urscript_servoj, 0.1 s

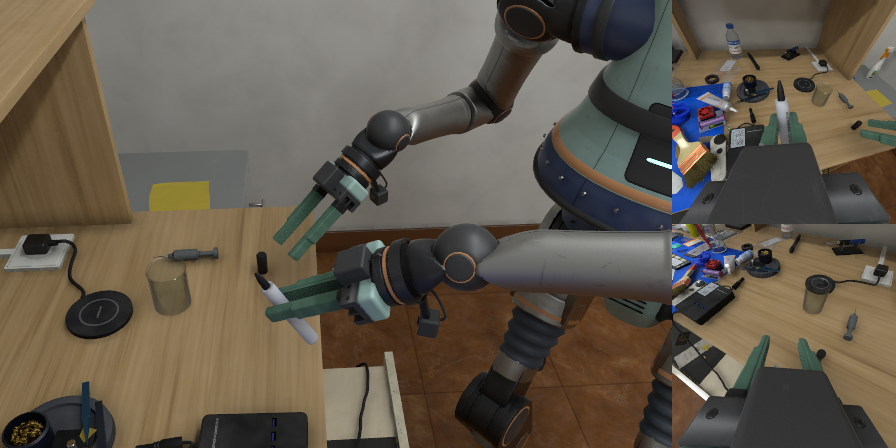R joints -33 22 22 129 17 -50 23, 380 -413 102, 78 -20 -60, -31 -95 -9, 42. L joints 76 -9 -98 58 -117 17 -149, 542 -261 190, 41 -77 -48, -83 -54 16, 14. Torso joints 359. Camera 892 135 697, -60 -53 -60, -66 75 0
servoj([-0.5686, 0.3882, 0.3815, 2.2588, 0.2976, -0.8693, 0.4019]) # right
rq_move(123) # right
servoj([1.3310, -0.1556, -1.7180, 1.0059, -2.0386, 0.3040, -2.5934]) # left
rq_move(209) # left
set_torso([0.359])

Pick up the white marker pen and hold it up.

servoj([-0.5886, 0.3751, 0.4356, 2.2339, 0.2577, -0.9407, 0.4222]) # right
servoj([1.3191, -0.1619, -1.7366, 1.0386, -2.1718, 0.2888, -2.5965]) # left
rq_move(254) # left
